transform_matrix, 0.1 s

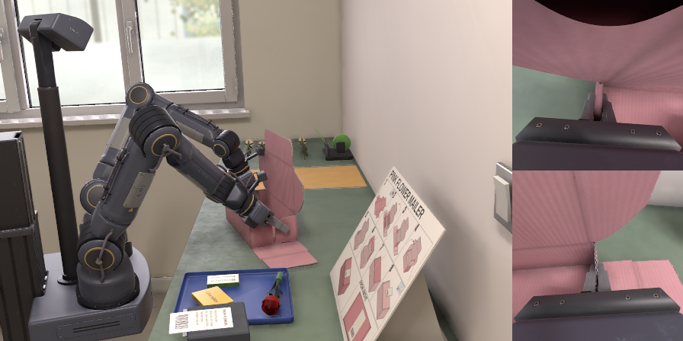R 543 -141 47, 78 3 -63, 3 -100 0, 2. L 543 129 39, 41 1 -91, 2 -100 0, 10. Base. Camera 92 -1599 602, 24 94 -25, 96 -27 -5
right matrix: 0.631 0.033 0.775 0.543 0.020 -0.999 0.027 -0.141 0.775 -0.001 -0.631 0.047; gripper: 0.002
left matrix: 0.913 0.024 0.407 0.543 0.023 -1.000 0.007 0.129 0.407 0.003 -0.913 0.039; gripper: 0.010
base: 0.000 0.000 0.000

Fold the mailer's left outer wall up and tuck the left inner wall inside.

right matrix: 0.616 0.027 0.788 0.544 0.019 -1.000 0.020 -0.141 0.788 0.003 -0.616 0.045; gripper: 0.000
left matrix: 0.914 0.024 0.406 0.544 0.023 -1.000 0.007 0.130 0.406 0.003 -0.914 0.040; gripper: 0.006
